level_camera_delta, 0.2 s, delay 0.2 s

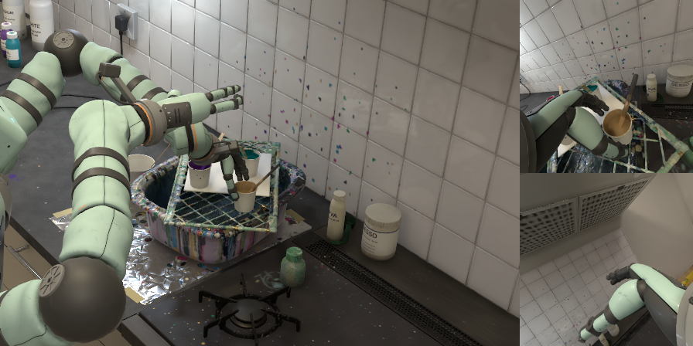R -54 546 1154, 19 19 96, 98 -15 -16, 81, tips 13 -10 103, 18 89 104, 3 90 105. L 9 886 1452, 42 91 -9, -19 -1 -98, 64, tips 13 -1 104, 18 -77 105, 3 -77 105. Camera 1052, 3 51 86, 100 -6 0

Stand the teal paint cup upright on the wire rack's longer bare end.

R499500500500500500500 L467460499508517508501t500499501i500500500m500500500
